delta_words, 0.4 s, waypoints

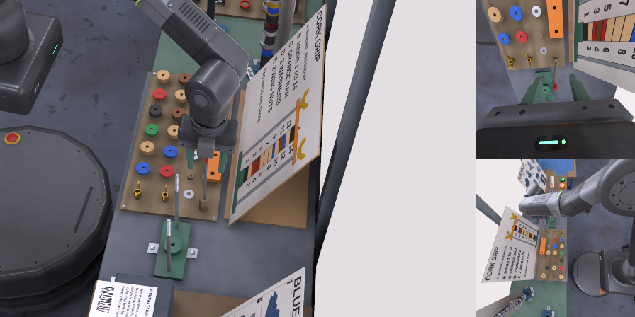R 23 1240 937, 0 100 0, 100 0 -10, 50. Base. Camera 1402, 6 79 61, 100 -7 0

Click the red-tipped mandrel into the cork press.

R left 1 down 27 tipaway 0 close 26 B500500500
